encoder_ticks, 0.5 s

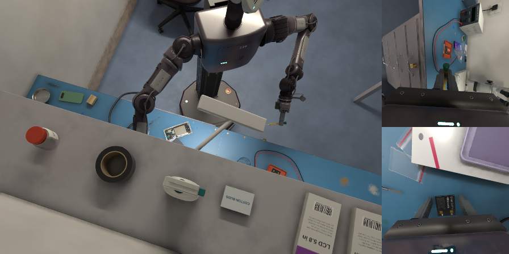R joints 72 54 -108 39 -60 18 -8, 483 -583 14, 0 0 -100, 100 -1 0, 66. L joints -36 56 4 135 -13 -32 131, 448 224 169, 78 -25 -57, 46 -39 80, 8. Torso joints 747. Base. Camera 714 -361 1459, -27 7 -96, 25 97 0
2872,2667,817,2488,1360,2248,1952,66,1635,2689,2090,3583,1895,1686,3543,8,747,0,0,2048

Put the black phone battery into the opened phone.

2863,2657,816,2473,1366,2255,1951,66,1636,2689,2088,3583,1894,1685,3543,0,747,0,0,2048
